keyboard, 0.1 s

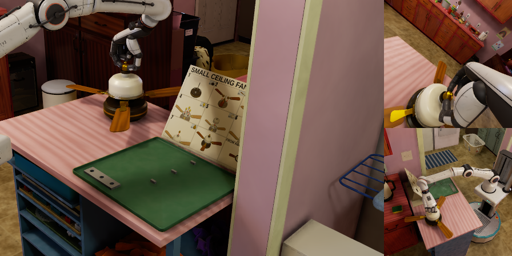R -218 577 1732, 0 100 0, -79 0 61, 10, tips 24 44 154, 25 89 157, 9 62 105, -14 57 93, -30 55 85. Base. Camera 765, 2 42 91, 100 -6 0

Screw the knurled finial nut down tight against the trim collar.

> f1 e5 x4 thumb 0 3 -1 index 0 -2 -1 middle 0 0 -3 ring 0 0 -2 little 1 0 -2
